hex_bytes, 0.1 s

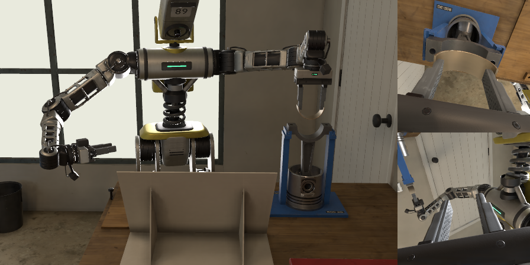R -307 546 1551, 88 0 48, -48 9 87, 36. L 362 380 1486, 0 100 0, -100 0 3, 58. Base. Camera 737, 0 30 95, 100 0 0

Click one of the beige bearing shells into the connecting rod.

800800800800800800AC77FC8028218037FE7F9755800800800
